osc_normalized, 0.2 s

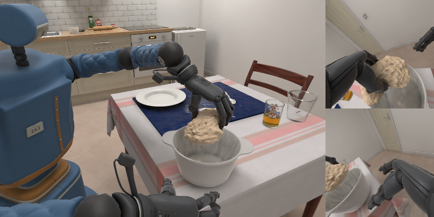R 802 -175 100, 0 89 -46, 99 -6 -11, 96, tips 17 -9 123, 29 103 125, 6 103 125, -18 103 121. L 812 8 177, 15 -3 -99, -97 17 -15, 46, tips 17 -14 124, 26 -77 125, 6 -76 125, -16 -83 121. Camera 874 -521 481, -32 84 -44, 94 34 -2

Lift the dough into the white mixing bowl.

[-0.004, 0.004, 0.006, 0.000, 0.000, 0.000, -0.99, 0.000, 0.000, 0.000, 0.000, 0.000, 0.000, 0.000, 0.000, 0.000, 0.000, 0.000, 0.000, 0.000, 0.007, 0.000, 0.000, 0.000, 0.000, 0.37, -0.001, -0.018, -0.005, 0.000, 0.009, 0.002, 0.000, 0.006, 0.000, 0.000, 0.000, 0.000]
